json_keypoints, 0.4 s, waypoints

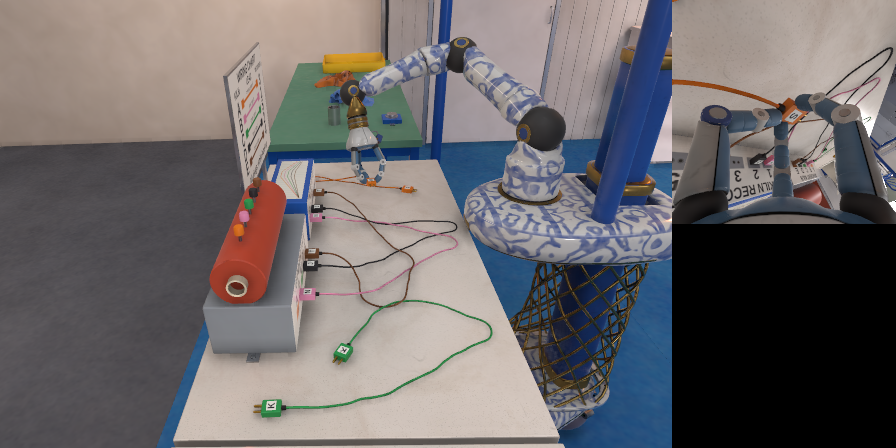R 482 -124 925, -15 43 -89, -34 82 45, 17, tips 0 -11 133, 24 9 147, -13 3 143. Base. Camera 541 1116 1500, 3 -86 -50, -100 -1 -4
{"arm": {"points": [499.6, -175.3, 1032.3, 488.3, -139.0, 917.0, 475.6, -108.6, 933.7], "thumb": [0.0, -11.0, 133.1], "index": [23.6, 9.4, 146.8], "middle": [-12.8, 3.0, 143.5]}, "base": [0.0, 0.0, 0.000]}

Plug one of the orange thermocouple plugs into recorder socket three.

{"arm": {"points": [493.9, -158.6, 1033.5, 500.1, -114.2, 921.6, 501.1, -94.2, 931.9], "thumb": [0.0, -10.5, 132.5], "index": [6.9, 4.5, 140.8], "middle": [4.6, -0.1, 133.8]}}
